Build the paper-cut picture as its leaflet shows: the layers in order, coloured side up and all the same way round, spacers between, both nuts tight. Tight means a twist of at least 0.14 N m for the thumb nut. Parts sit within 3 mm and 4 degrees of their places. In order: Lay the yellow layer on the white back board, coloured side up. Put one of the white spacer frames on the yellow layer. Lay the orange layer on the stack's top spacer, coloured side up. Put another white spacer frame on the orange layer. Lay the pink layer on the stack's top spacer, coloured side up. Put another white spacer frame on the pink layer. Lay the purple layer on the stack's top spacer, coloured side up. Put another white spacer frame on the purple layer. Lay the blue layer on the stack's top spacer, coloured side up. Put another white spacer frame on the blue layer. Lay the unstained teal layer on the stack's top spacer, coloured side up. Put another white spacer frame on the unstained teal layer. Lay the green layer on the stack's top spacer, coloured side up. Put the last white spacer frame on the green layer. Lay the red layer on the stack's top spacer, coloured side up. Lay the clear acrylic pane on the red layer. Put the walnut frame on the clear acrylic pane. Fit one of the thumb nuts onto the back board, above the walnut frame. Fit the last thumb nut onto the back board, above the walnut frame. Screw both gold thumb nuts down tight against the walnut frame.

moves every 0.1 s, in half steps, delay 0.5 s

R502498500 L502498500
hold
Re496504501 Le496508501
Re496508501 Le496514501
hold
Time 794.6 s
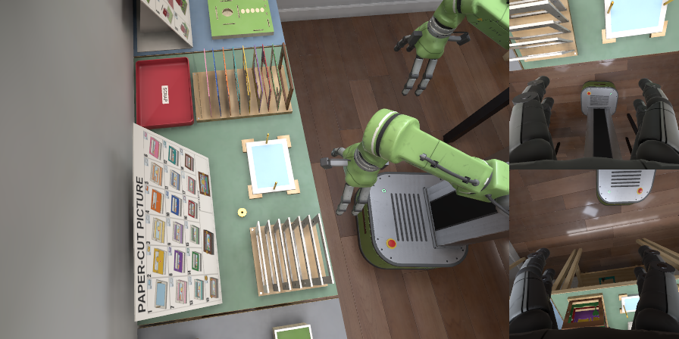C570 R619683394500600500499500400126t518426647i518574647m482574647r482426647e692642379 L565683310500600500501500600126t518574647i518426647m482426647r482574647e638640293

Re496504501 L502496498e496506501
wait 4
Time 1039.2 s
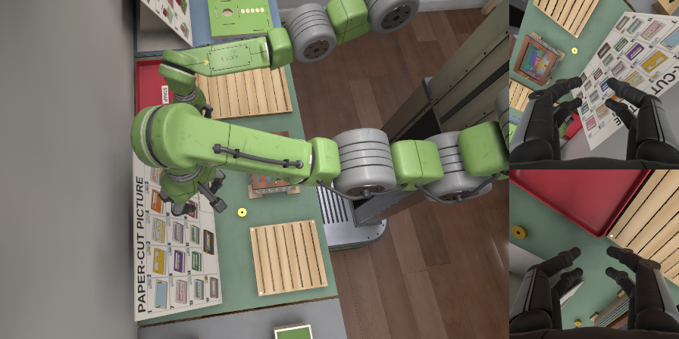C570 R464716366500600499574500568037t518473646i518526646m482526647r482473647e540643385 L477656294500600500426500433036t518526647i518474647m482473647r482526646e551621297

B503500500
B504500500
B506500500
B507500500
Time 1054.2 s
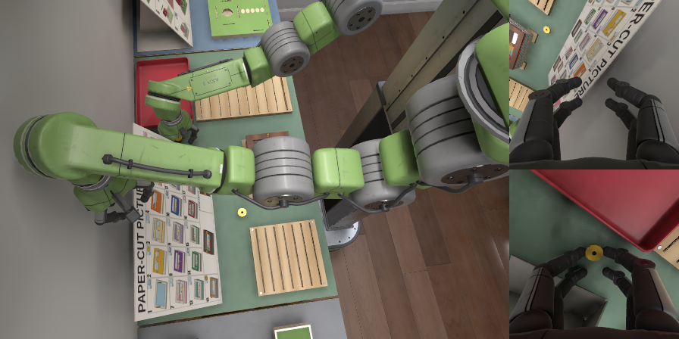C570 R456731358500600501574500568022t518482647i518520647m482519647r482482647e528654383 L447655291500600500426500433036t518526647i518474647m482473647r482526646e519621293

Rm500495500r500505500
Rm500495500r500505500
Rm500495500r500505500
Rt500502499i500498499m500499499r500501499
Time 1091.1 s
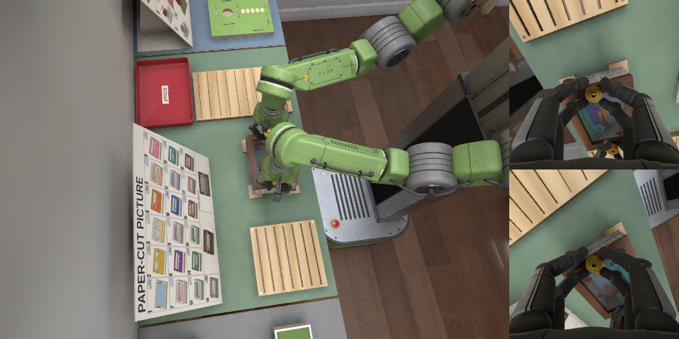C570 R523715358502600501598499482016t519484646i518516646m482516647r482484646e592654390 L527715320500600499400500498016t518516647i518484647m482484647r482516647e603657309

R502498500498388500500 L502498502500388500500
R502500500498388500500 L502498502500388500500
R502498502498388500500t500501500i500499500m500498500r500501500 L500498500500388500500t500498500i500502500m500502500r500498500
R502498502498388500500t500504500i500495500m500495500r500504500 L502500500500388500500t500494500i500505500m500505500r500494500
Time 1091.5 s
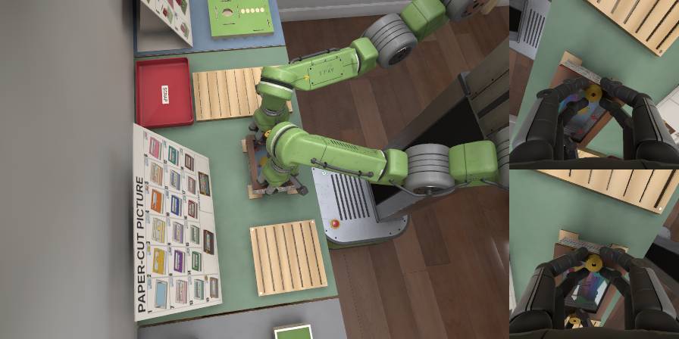C570 R523715358501600502580498560016t519484646i518516646m482516647r482484646e592652390 L527715320500600500434500425016t518516647i518484647m482484647r482516647e603659309

R502500502498388500500 L502498500498388500500i500505500m500505500
R502500500500390500500t500504500i500495500m500495500r500504500 L502498500498390502500t500494500i500505500m500505500r500494500
R500498500500392500500t500504500i500495500m500495500r500504500 L502498502500392502500t500494500i500505500m500505500r500494500
R502498500500426500500t500504500i500495500m500495500r500504500 L502500502500426500500t500494500i500505500m500505500r500494500
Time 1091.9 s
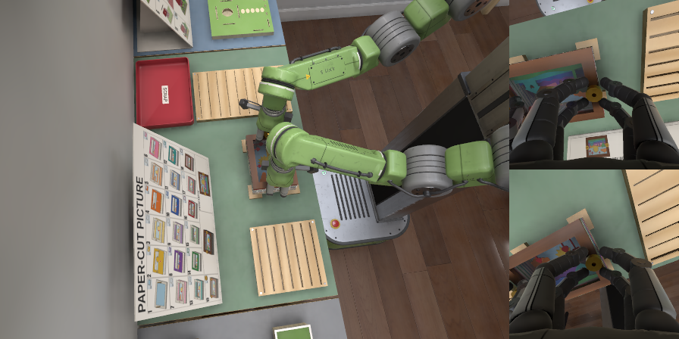C570 R523715358500600501509499600016t519484646i518516646m482516647r482484646e593650390 L527715320500600500511500401016t518516647i518484647m482484647r482516647e603660309

R502498502498468500500t500504500i500495500m500495500r500504500 L500498500500468500500t500500499i500506500m500505500r500495500
Rt500504500i500495500m500496500r500504500 Lt500497498i500504498m500504498r500495498
Rt500504501r500504501 Lt500492496i500510495m500509495r500490494
R502498500500504500500t500501500i500497499m500498499r500501500 L502498500500504500500t500489496i500512494m500512494r500487493
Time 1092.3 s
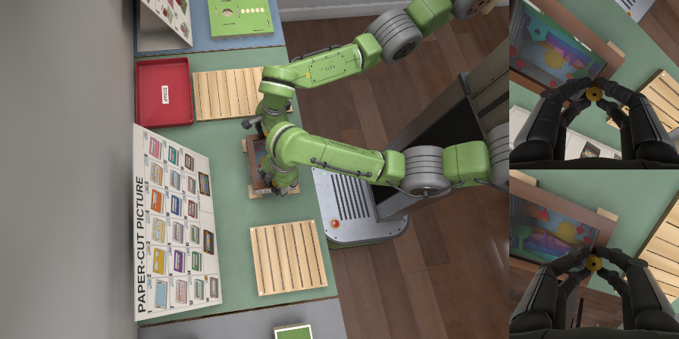C570 R523715358500600500433500574006t519489646i518511647m482511647r482488646e593648390 L527715320500600499581500441004t518509647i518489647m482489647r482510647e603662309

R502498500502538500500t500505498i500490496m500491497r500508497 L502498500500538500500t500490496i500513494m500512494r500486493
R502500500502582500500t500508496i500487494m500488495r500511495 L502498500500582500500t500490495i500513493m500512494r500486493
R502500500500606502500i500487494m500487494r500511495 L502498500500606500500t500490495i500515493m500513494r500485493
R502498502500612502500t499510495i500486493m500486493r500512494 L502498500500610500500t500488494i500517491m500515492r500483491
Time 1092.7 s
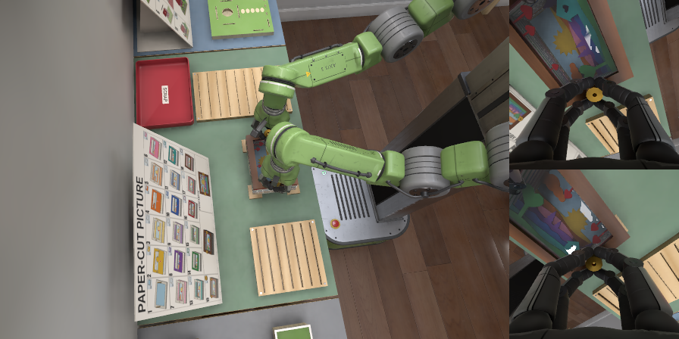C570 R523715358500600499417500556000t519493647i518507647m482506647r482492647e593648390 L527715320500600499592500462000t519507647i518493647m482493647r482506647e603662309

R502498500502612500500t499511495i500485492m500484492r500514493 L502498500500612500500t500487493i500519490m500517491r500481490
R502498500502612500500t499512494i500483491m500483491r500516492 L502498500500612500500
R502498500500612502500t500513493i500481490m500481490r500518491 L502498500500612498500r500481490
R502498500500612502500t500515493i500479489m500479489r500519490 L502498500500612498500
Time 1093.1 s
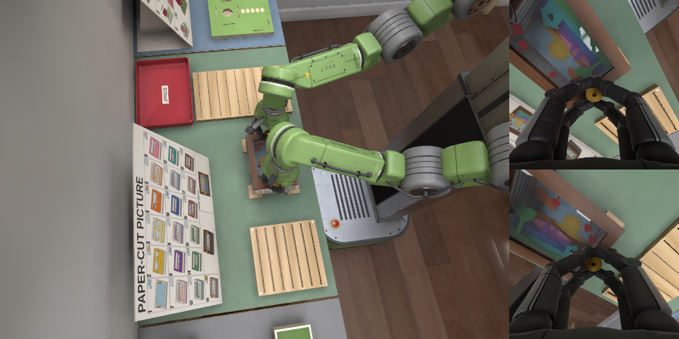C570 R523715358500600500445500584000t519493647i518505647m482505647r482493647e593649390 L527715320500600499571499429000t519504646i518493646m482494645r482506646e603661309

R502498500500612500500 L502498500500612500500
R502498500500612500500 L502498500500614500500
R500498500502612500500 L502498500500612500500
R500498500502612500500 L502498500500612500500
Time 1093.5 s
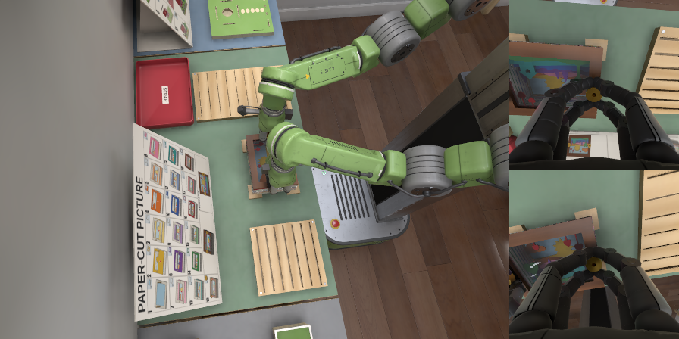C570 R523715358500600501525499597000t519494647i518504647m482505647r482494646e593652390 L527715320500600499496499400000t519504646i518493646m482495645r482505646e603660309

R502498502502612500500 L502498500500612500500
R502498502500612500500 L502498500500612500500
R502498502500612500500 L502498500500612500500
R502498502502614500500 L502498500500612500500
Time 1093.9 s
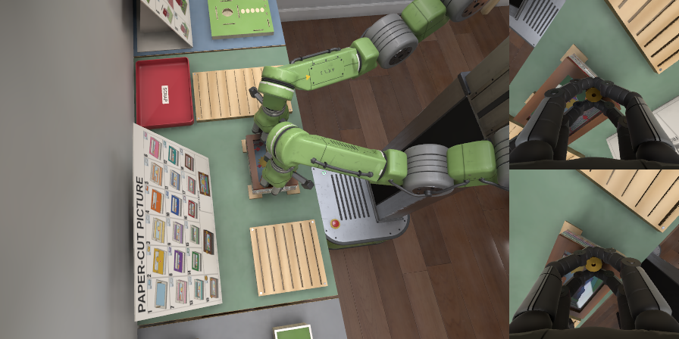C570 R523715358501600501588499547000t519494647i518504647m482505647r482494646e592654390 L527715320500600499423500436000t519504646i518493646m482495645r482505646e603659309

R502498502502612500500 L502498500500612500500
R502498502502612500500 L502498500500612500500
R502498502502612500500r500519490 L502498500500612500500m500517491
R502498502500612502500 L502498500500612500500
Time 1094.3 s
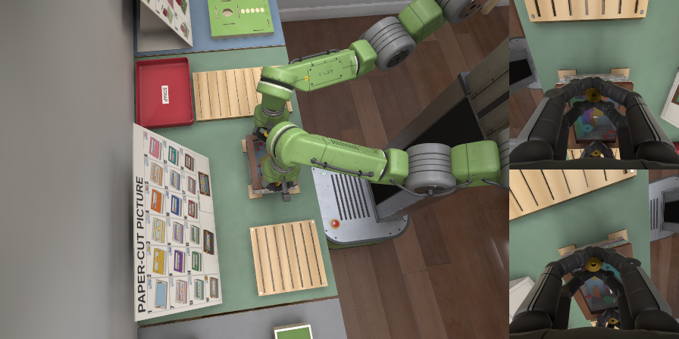C570 R523715358502600500594499466000t519494647i518504647m482505647r482494646e592656390 L527715320500600499401500514000t519504646i518493646m482495645r482505646e604657309

R503498504500612502500 L500498500500612500500
R503498504500612500500 L500498500500612500500
R502498502500612500500t500510494i500485491m500484491r500514492 L502498500500612500500t499492495i500514492m500513493r500486492
R502498502502606500500t500500497i500498496m500497496r500502497 L500498500500606500500t499502499i500503497m500501498r500498497
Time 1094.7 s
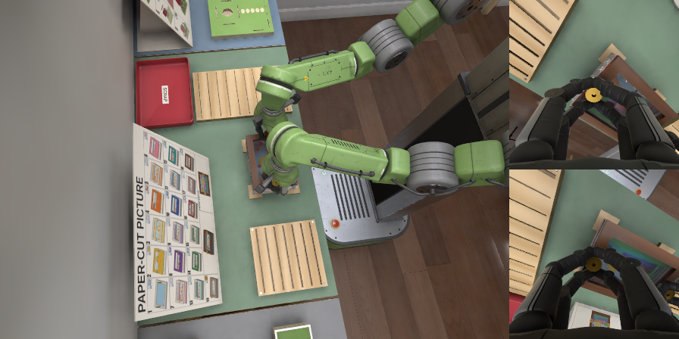C570 R523715358502600500548499412000t519494647i518504647m482505647r482494646e592657390 L527715320500600499435500576000t519504646i518493646m482495645r482505646e604656309

R502498502500538500500t499492499i500509499m500509499r500492500 L500498500500538500500t500510501i500493500m500491501r500508500
R502498500500450500500t499491500i500511500m500511500r500490501 L502496500500450500500t500511501i500491501m500489502r500510501
R502498500498400500500t500492501 L502496502500400500500m500491502
R502500502500388498500i500507501 L502500502500388500500m500495501
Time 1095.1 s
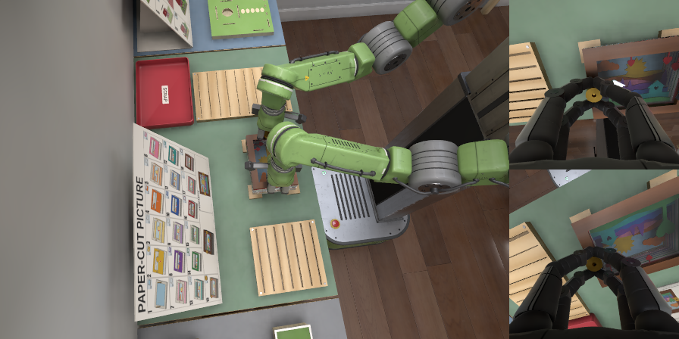C570 R523715358501600499458500409000t519494647i518505647m482505647r482494646e592660390 L527715320500600499522501597000t519504646i518493646m482495645r482505646e604653309

R502500502500388500500i500502500 L500500500500388502500
R502498500498388500500i500501500 L502500500500388500500
R502498500498388500500 L502498502500388500500
R502498500500388500500 L502498502498388500500
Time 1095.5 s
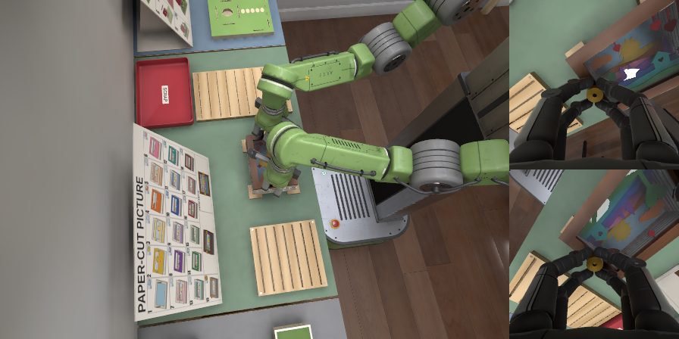C570 R522715358501600500453500412010t518486646i518512646m482513646r482487646e592659390 L527715320500600499528501596011t519514646i518487646m482487646r482513646e604654309

R502500500500388500500 L504500501498388500500
R502500500500388500500e498484498 L502498500500388502500
R502498500500388500500 L502498500500388502500
R502498500498388500500 L502500500500388500500
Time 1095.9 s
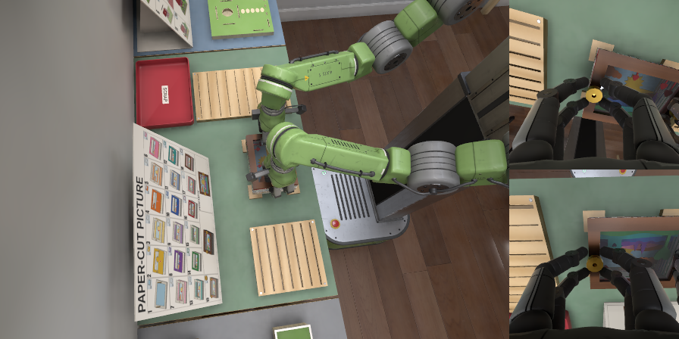C570 R523715358502600500534499406017t519484646i518516646m482516647r482484647e592658390 L527715320500600500447500585015t519516647i518485647m482484647r482516647e603656309

R502500502498388500500 L502500500500390500500
R502498502500388500500 L502498500500388500500
R502498500500388500500 L502498502500388500500
R502498500498390500500 L500498502500390500500
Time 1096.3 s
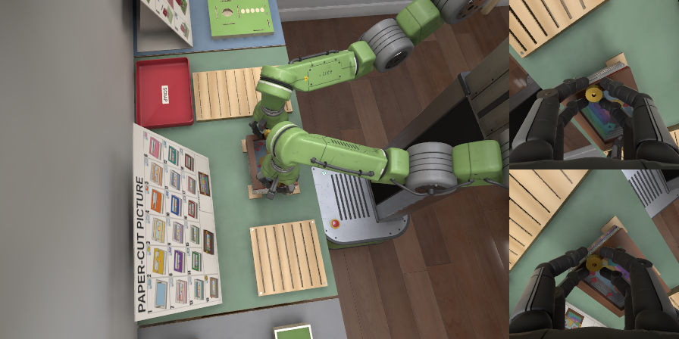C570 R522715358502600501592499462017t519484646i518516646m482516647r482484647e592655390 L527715320500600500402500518015t519516647i518485647m482484647r482516647e604657309

R502498500498388500500 L502500500500388500500
R502498502498388500500 L502498500498388500500
R502498502500388500500 L502498500498388500500
R502498502500388500500t500501500i500499500m500498500r500502500 L502498502500388502500t500498500i500501500m500502500r500498500
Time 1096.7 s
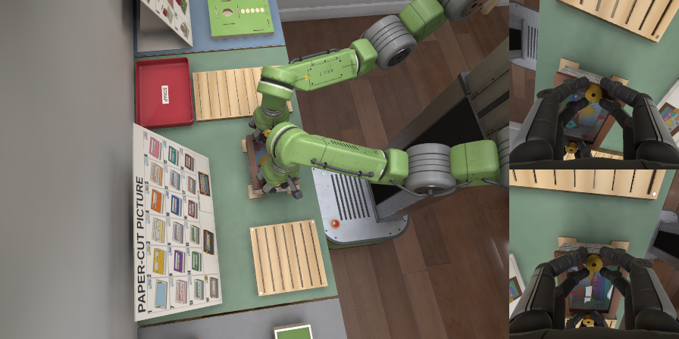C570 R523715358501600502590498543017t519484646i518516646m482516647r482484647e592653390 L527715320500600500420500440015t519516647i518485647m482484647r482516647e603658309

R502500500498388500500t500504500i500496500m500495500r500505500 L502500500500388502500t500495500i500505500m500505500r500494500
R502500500498388500500 L500498500500388500500m500505500
R502498502498388500500t500504500i500496500m500495500r500505500 L502498500500388500500t500495500i500505500m500505500r500494500
R502498502500392500500t500504500i500496500m500495500r500505500 L502498500500390500500t500495500i500505500m500506500r500494500
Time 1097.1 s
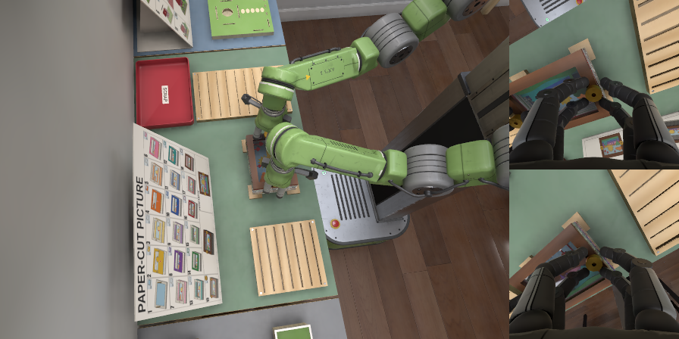C570 R523715358500600501530499595017t519484646i518516646m482516647r482484647e593652390 L527715320500600499490499400015t519516647i518485647m482484647r482516647e603660309

R502498500500426500500t500504500i500496500m500495500r500505500e496484499 L502498502500426502500t500495500i500505500m500505500r500494500e496504501
R502498500500468500500t500504500i500496500m500495500r500505500 L502498502500470502500t499500500i500505500m500506500r500495500
Rt500504500i500496500m500495500r500504500 L502500500500494500500t500498499i500504498m500504498r500495498
Rt500504500i500495500 Lt500493497i500509496m500510495r500490495
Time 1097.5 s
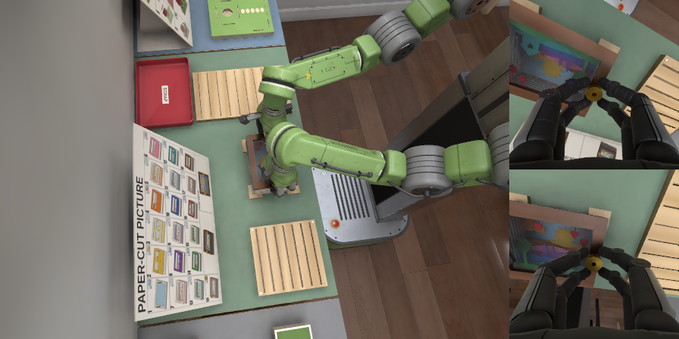C570 R523715358500600500449500586010t519487646i518513646m482512647r482488647e593650390 L527715320500600500567499426007t519511647i518488647m482488647r482511647e603661309

R502500500500504500500t500499500i500495500 L502500500500504500500t500490496i500512494m500514493r500486493
R502500500500538500500t500504498i500494497m500492496r500509496 L502498500500538500500t500490495i500513493m500514493r500485492
R502500502500582500500t500509495i500488493m500485492r500516492 L502498500500582500500i500514493m500514493
R502498502500606500500t500511495i500486492m500482491r500517491 L502498500500606500500t500491496m500514493r500484492
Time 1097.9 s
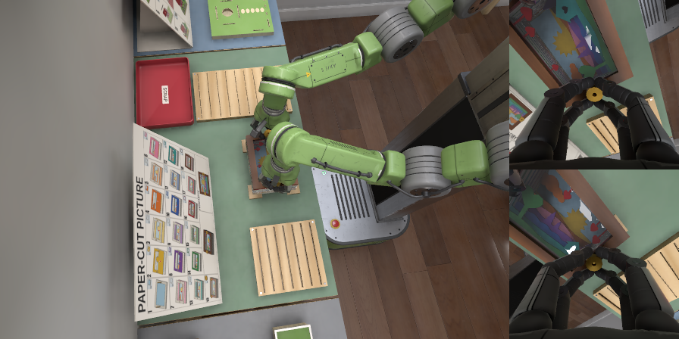C570 R523715358500600500417500556002t519492646i518509647m482507647r482493647e593648390 L527715320500600500592500461000t518508647i518493647m482493647r482507648e603661309

R502498500502612500500t500511494i500485492m500481490r500519490 L502498500500610500500t500489495i500516492m500516492r500482491
R502498500502612502500t499512494i500484491m500480489r500520489 L502498500500612500500t500488495i500518491m500518491r500481490
R502498500500612502500t499512494i500483491m500479489r500521489 L502498502500612500500t500488494i500519490m500519490r500480489
R502498500500612502500 L502498502500612500500
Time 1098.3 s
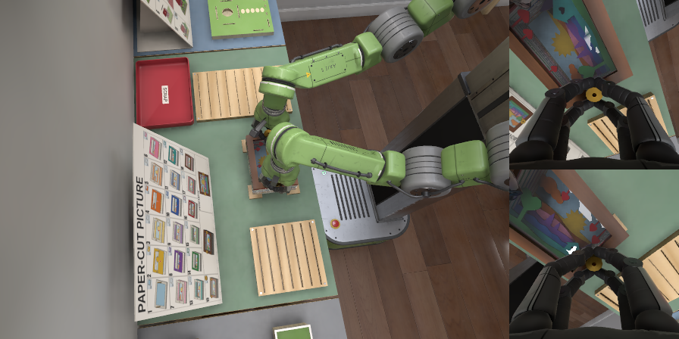C570 R523715358500600500430500571000t519493646i518506646m482507647r482494647e593649390 L527715320500600500583500445000t518505646i518494646m482495646r482506647e603661309

R502496500502612500500 L500498500500614500500
R500496500502612500500 L500498500500612500500t500488494
R500498500500612500500 L502498500500612500500
R500498502500612502500 L502498500500612500500
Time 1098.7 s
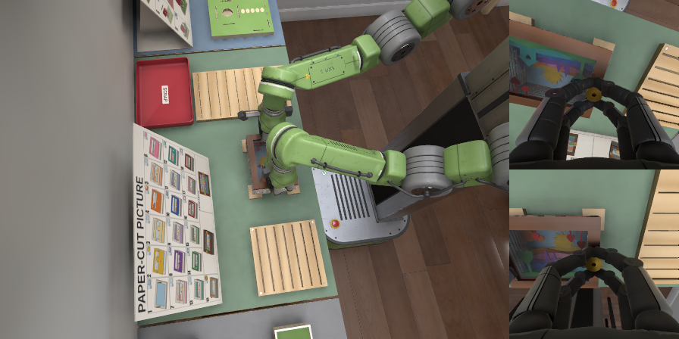C570 R523715358500600501504499600000t519494645i518505645m482506647r482495647e593651390 L527715320500600500516500401000t519505646i518494646m482495646r482505646e603660309

R502498502502612502500 L502498500500612500500
R502498502502612500500 L502498500500612500500
R500498502500612500500 L502498500500612500500
R500498502500612500500 L500498500500612500500
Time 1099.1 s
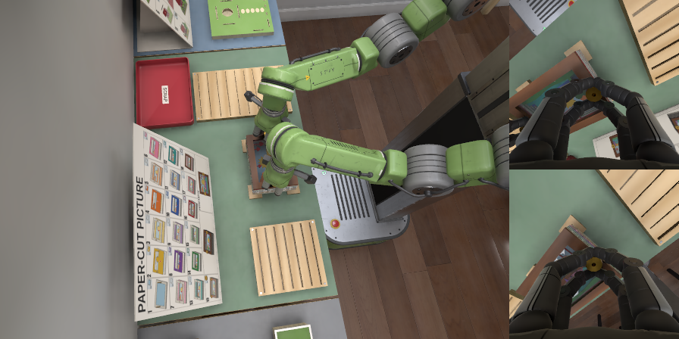C570 R523715358501600501570498571000t518494645i518505645m482506647r482495647e592652390 L527715320500600500446500416000t519505646i518494646m482495646r482505646e603659309

R502498502502612500500 L502498502500612500500
R502498502502612500500 L502498500500612500500
R502498502502612500500 L502498500500612500500
R502498502500612500500 L502498500500612500500
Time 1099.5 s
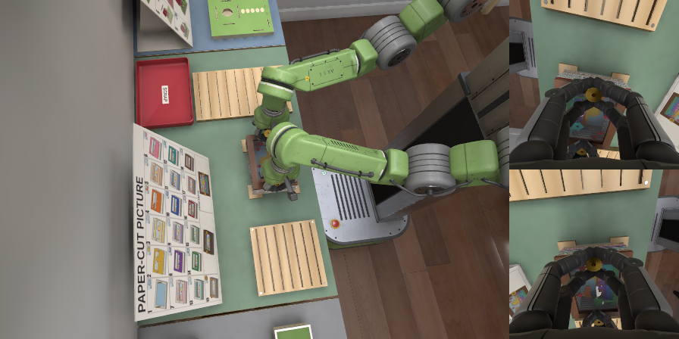C570 R523715358502600501599499486000t518494645i518505645m482506647r482496647e592655390 L527715320500600500400500493000t519505646i518494646m482495646r482505646e603657309

R502498502500612500500 L502498500500612500500
R502498502502612500500t500511495 L502498500500612500500
R502498500502612500500 L502498500500612500500
R502498500500612500500t500507497i500490495m500485492r500512493 L500498500500612500500t500492495i500513493m500513493r500485492
